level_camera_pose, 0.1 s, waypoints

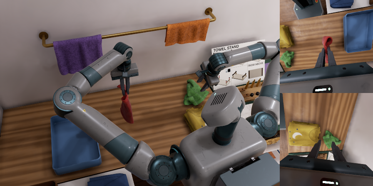R 341 1028 1018, -9 94 33, -25 -34 91, 46. L -76 967 912, 0 100 0, -97 0 -26, 11. Base. Camera 2099, 0 73 68, 100 0 0
R585757505491594533475466591046 L481742478500600500403500474011 B500500500

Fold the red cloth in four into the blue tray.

R585757504 L481742478500600500403500474008
